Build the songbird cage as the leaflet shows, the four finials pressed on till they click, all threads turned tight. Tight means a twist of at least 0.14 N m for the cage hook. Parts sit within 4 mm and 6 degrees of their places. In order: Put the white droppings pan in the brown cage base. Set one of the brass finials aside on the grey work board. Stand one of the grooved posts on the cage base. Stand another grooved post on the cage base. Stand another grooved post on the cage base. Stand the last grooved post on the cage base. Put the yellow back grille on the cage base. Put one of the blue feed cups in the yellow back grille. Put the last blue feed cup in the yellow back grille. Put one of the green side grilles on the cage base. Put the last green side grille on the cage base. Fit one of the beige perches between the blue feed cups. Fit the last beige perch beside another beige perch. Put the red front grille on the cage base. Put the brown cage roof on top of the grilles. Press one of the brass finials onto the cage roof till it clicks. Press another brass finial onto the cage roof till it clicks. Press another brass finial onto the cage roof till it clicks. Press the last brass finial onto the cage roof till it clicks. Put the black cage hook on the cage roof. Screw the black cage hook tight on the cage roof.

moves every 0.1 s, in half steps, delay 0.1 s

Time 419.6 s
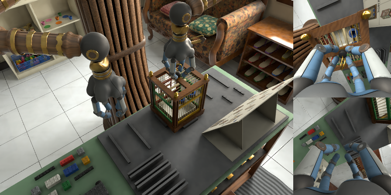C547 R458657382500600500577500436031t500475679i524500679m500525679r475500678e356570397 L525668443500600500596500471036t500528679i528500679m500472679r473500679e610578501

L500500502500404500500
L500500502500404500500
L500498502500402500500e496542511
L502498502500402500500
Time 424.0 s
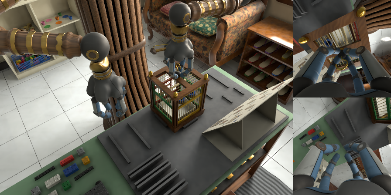C547 R458657382500600500577500436031t500475679i524500679m500525679r475500678e356571396 L525669443500600499422501562020t500519679i520499679m499479679r481500678e603612511

L501500504502598500500
L500498502500598500500e516448483
L499498504500598500500
L502498502500598500500e512448482
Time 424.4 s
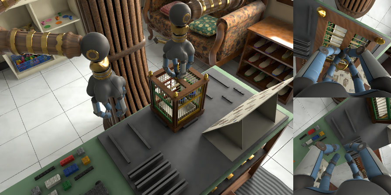C547 R458657382500600500577500436031t500475679i524500679m500525679r475500678e356571397 L525669443500600499486501599020t500519679i520499679m499480679r480500678e607600507

L501498504502598500500
L502498502500598500500i477503487m503525486r522499487
L500498502500598500500e506454483
L499498504500598500500
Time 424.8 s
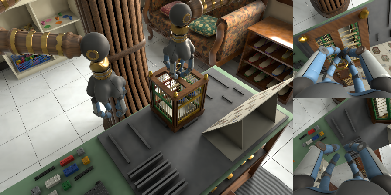C547 R458657382500600500577500436031t500475679i524500679m500525679r475500678e356571397 L525669443500600500558500581020t500519679i520499679m499480679r480500678e609590504

L499498504500596500500
L499498504500596500500e501456484
L502498502500598500500
L502498502500598500500
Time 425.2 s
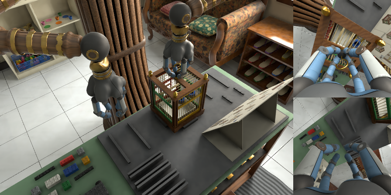C547 R458657382500600500577500436031t500475679i524500679m500525679r475500678e356570397 L525669443500600500598500520020t500519679i520499679m500480679r481500678e610580500

L501498504500598500500e497464485
L501498504498598500500
L499498504498594500500e497464487
L499498504500592500500
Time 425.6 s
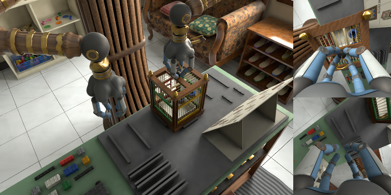C547 R458657382500600500577500436031t500475679i524500679m500525679r475500678e356571397 L525669443500600500585500447020t500519679i520499679m500480679r481500678e610571498

L502498502500594500500
L502498502500594500500t500483490i477503487m504524485r522498487e493468486
L501498504500594500500
L501498504500594500500
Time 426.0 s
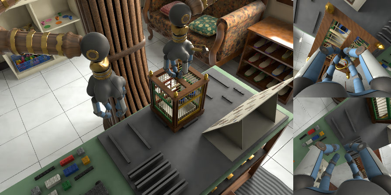C547 R458657382500600500577500436031t500475679i524500679m500525679r475500678e356571397 L525669443500600500520500402020t500519679i521500679m500480679r481500678e608562494

L502498502500592500500e492472488
L500498502500592500500
L499498504500594500500
L501498504500592502500e491478492
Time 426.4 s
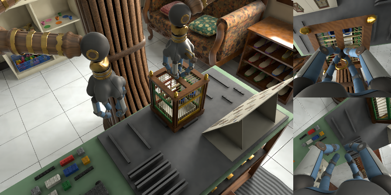C547 R458657382500600500577500436031t500475679i524500679m500525679r475500678e356571397 L525669443501600500459500409020t500519679i521500679m500480679r481499678e607557492

L501498504500564502500
L501496504500526500500
L502496502500506500500
hold
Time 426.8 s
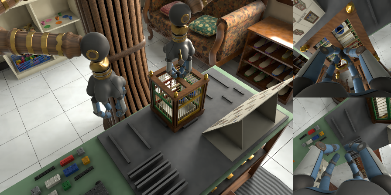C547 R458657382500600500577500436031t500475679i524500679m500525679r475500678e356571396 L525669443500600500427500431020t500519679i521500679m501480679r481499678e606553491

hold
Lt500484491i479502488m502522487r519499488
Lt500493496i490501495m501510495r509500495
Lt500501500i500500501m500500501r499500500
Lt500501500i501500500m500499500
Lt500501500i501500500m500499500r499500500
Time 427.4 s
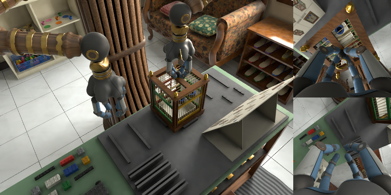C547 R458657382500600500577500436031t500475679i524500679m500525679r475500678e355571396 L525669443500600500427500431023t500521680i522500680m500478680r479500678e606553491

Lt500501499i501500499m500498499r499500499
Lt500503499i503500499m500497499r497500499
Lt500507499i506500499m500494499r493500500
Lt500506500i505500499m500496500
Lt500503500i502500500r497500501
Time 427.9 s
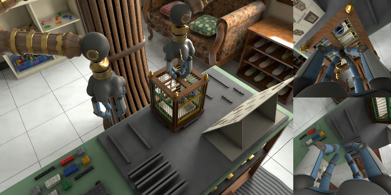C547 R458657382500600500577500436031t500475679i524500679m500525679r475500678e355571396 L525669443500600500427500431030t500525679i526500679m500475679r476500678e606553491

Lr499500501
hold
L502496502500498500500
L502496502500470500500
L501498504500432500500
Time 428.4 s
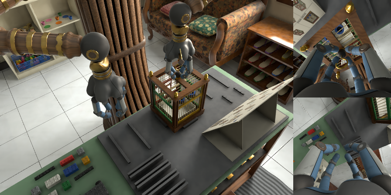C547 R458657382500600500577500436031t500475679i524500679m500525679r475500678e356571396 L525668443500600500428500431036t500528679i528500679m500472679r472500679e606553491

L501500504500412500500e505522505
L501498504500408500500
L500498502498408500500
L497500504498406500500e505530507
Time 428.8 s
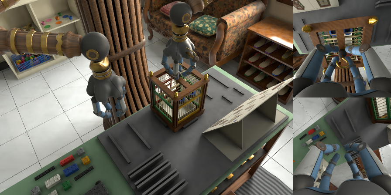C547 R458657382500600500577500436031t500475679i524500679m500525679r475500678e356570397 L525668443500600500480500402036t500528679i528500679m500472679r472500679e607558493

L499500504500406500500
L502500502500408500500
L502498502500408500500e504528509
L499498504500406500500
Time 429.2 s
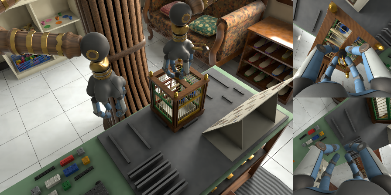C547 R458657382500600500577500436031t500475679i524500679m500525679r475500678e356571397 L525668443500600500550500413036t500528679i528500679m500472679r472500679e609565496

L499500504500406500500
L501500504500406500500e500534508
L502500502498404500500
L500498502498402500500
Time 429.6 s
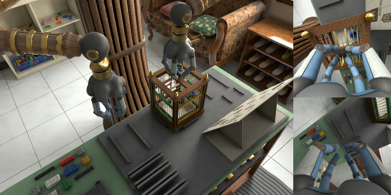C547 R458657382500600500577500436031t500475679i524500679m500525679r475500678e356571397 L525668443500600500595500469036t500528679i528500679m500472679r472500679e610572498

L499498504500402500500e496536507
L499500504500404500500
L500500502500404500500
L501500504500402500500e498538512
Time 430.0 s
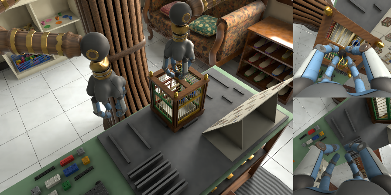C547 R458657382500600500577500436031t500475679i524500679m500525679r475500678e356570397 L525668443500600500591500542036t500528679i528500679m500472679r472500679e610580501

L501498504500402500500
L499500504500402500500
L500500502500402500500e493544513
L502498502498402500500
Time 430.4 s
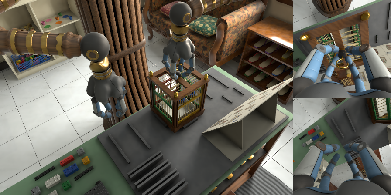C547 R458657382500600500577500436031t500475679i524500679m500525679r475500678e356571397 L525668443500600500537500593036t500528679i528500679m500472679r472500679e609590504

L501500504498404500500
L499500504500404500500e487548514
L500500502500402500500
L500498502500402500500e483548513
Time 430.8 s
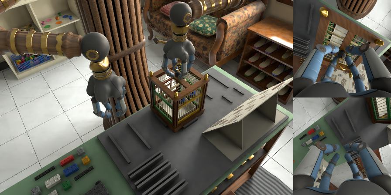C547 R458657382500600500577500436031t500475679i524500679m500525679r475500678e356571397 L525668443500600500463500593036t500528679i528500679m500472679r472500679e607600508

L499500504500400500500
L501498504498398498500e477552514
L501500504498398498500
L499500504500398500500e470556514
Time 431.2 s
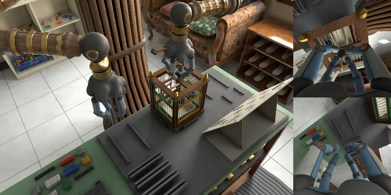C547 R458657382500600500577500436031t500475679i524500679m500525679r475500678e356571397 L525668443500600500409500541036t500528679i528500679m500472679r472500679e602612511

L500500502500398500500
L500498502498406500500e467550513
L499500504498442500500
L499500504500480498500
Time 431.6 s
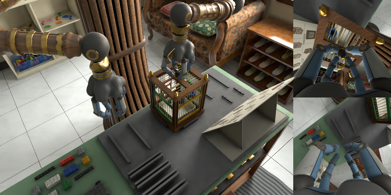C547 R458657382500600500577500436031t500475679i524500679m500525679r475500678e356571396 L525668443500600500406500466036t500528679i528500679m500472679r472500679e595625515

L501500504500498498500
L502498502
hold
hold
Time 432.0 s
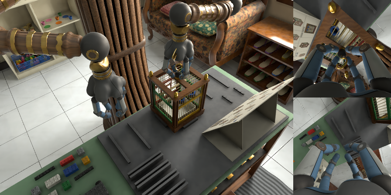C547 R458657382500600500577500436031t500475679i524500679m500525679r475500678e356571396 L525668443500600500409500458036t500528679i528500679m500472679r472500679e594626516

Lt500495500i495500500m500505500r505500500
hold
Lt500495500i494500500m500506500r506500500
Lt500495500i494500500m500506500r506500500
Lt500495500i494500500m500506500r506500500
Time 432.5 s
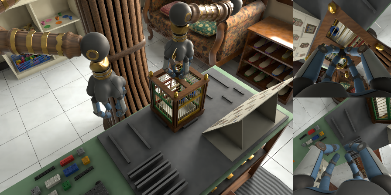C547 R458657382500600500577500436031t500475679i524500679m500525679r475500678e356571396 L525668443500600500409500458027t500523679i524500679m500477679r477500679e594626515

Lt500499500i497500499m500503499r502500499
L499500504t500494496i489500494m500511494r510500494
Lt500487492i480500488m500519488r519500488
Lt500483490i475500485m500524485r524500485
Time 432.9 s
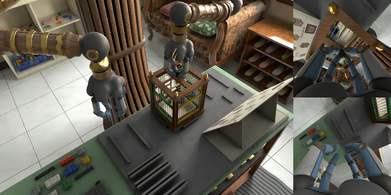C547 R458657382500600500577500436031t500475679i524500679m500525679r475500678e356571396 L525668443500600500409500458024t500522680i522500680m500479680r479500679e594626515

Lt500484491r523500486
Lt500489494i483500490m500516491r516500491
L501500504
L501502504500524500500
L500500502500566500500i483500491e526460485
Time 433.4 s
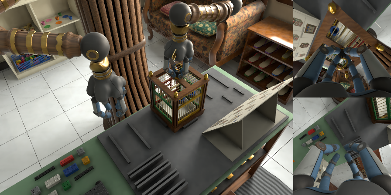C547 R458657382500600500577500436031t500475679i524500679m500525679r475500678e356571396 L525669443500600500409500458021t500521678i521500679m500480679r480500678e594626516

L500500502500594500500t500488493i481500489m500518489r518500490
L502500502500602500500t500486493i479500488m500521488r520500489e535440481
L502500502500602502500t500485491i477500486m500523486r522500487
L501500504500602502500t500485492e528440483
